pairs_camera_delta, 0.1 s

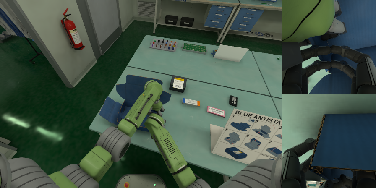R 101 189 823, 15 20 97, -97 -14 18, 7, tips 20 -13 131, 18 10 130, -18 9 129, -18 -13 131. L 94 124 813, 13 59 79, -84 -35 40, 0, tips 18 8 131, 18 -4 126, -18 -2 126, -18 10 131. Base. Head 0 52. Camera 1609, 0 -62 -78

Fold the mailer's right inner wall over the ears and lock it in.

R: position x=+1 y=-1 z=+3 rotation rx=-0.2 ry=+0.2 rz=-0.1 grip=+2 thumb thumb_x=+1 thumb_y=-1 thumb_z=+0 index index_x=+0 index_y=+2 index_z=+0 middle middle_x=+0 middle_y=+1 middle_z=+0 ring ring_x=+0 ring_y=+1 ring_z=-1 | L: position x=-3 y=+20 z=+20 rotation rx=+0.1 ry=-1.9 rz=+1.0 thumb thumb_x=+0 thumb_y=-4 thumb_z=-2 index index_x=+0 index_y=+1 index_z=+4 middle middle_x=+0 middle_y=-1 middle_z=+3 ring ring_x=+0 ring_y=-4 ring_z=-3 | base forward=+0 left=+0 turn_left=+0.0 | head pan=+0.1 tilt=+0.0
